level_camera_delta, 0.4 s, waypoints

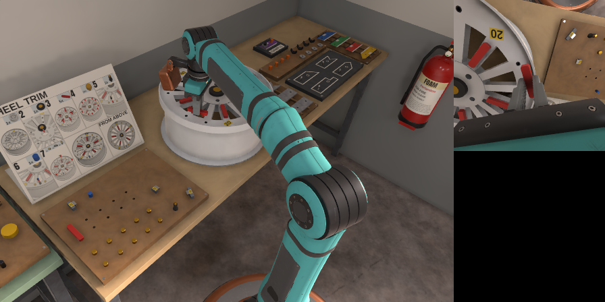R -35 703 901, -1 100 0, -31 0 -95, 14. Base. Camera 919, 6 70 71, 100 -8 0

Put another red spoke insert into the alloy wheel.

R620486621501481499486 B500500500
